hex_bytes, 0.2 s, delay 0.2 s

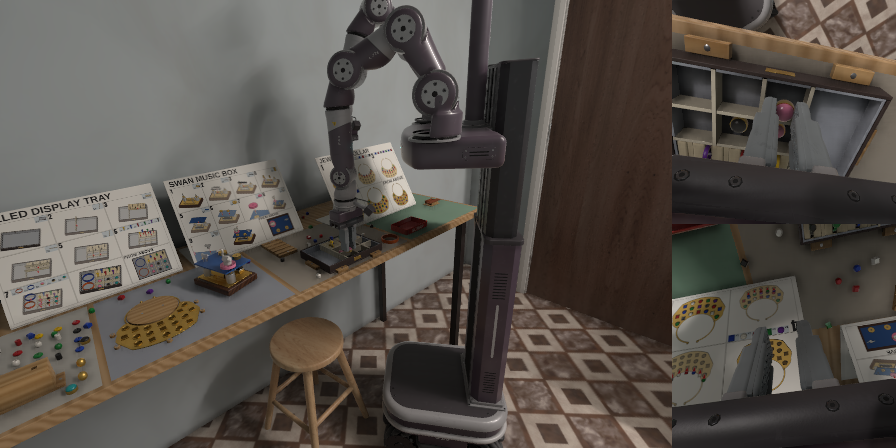R 15 237 1213, -1 100 -1, -78 -1 -63, 26. L 5 447 962, 0 100 0, -78 0 -63, 16. Base. Camera 497, -3 36 93, 100 7 0

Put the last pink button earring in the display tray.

64469270B800800800BA27FD800808800800800E73800800800
